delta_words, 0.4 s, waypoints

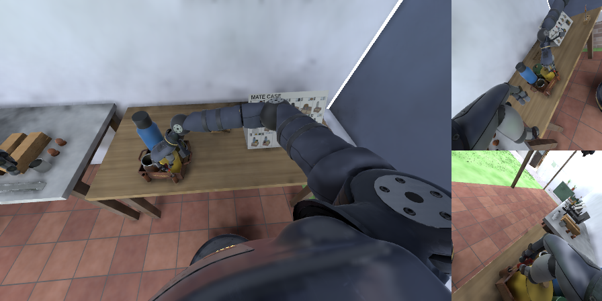R -249 560 320, -3 100 -1, -92 -3 -39, 2, tips 15 37 124, 24 53 125, 6 56 125, -10 42 56, -22 42 51. L -520 311 138, 1 100 0, -44 0 -90, 56, tips 15 -11 125, 24 -82 125, 6 -82 125, -10 -40 66, -21 -40 59. Base. Head -24 54. Camera 712, 0 81 59, 100 0 0

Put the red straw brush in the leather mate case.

R down 9 tipaway 0 close 2t500503499i499498499m500498499r500500500l501499501 L right 0 open 1t501500500i500500500m500500500l500500500 B500500500
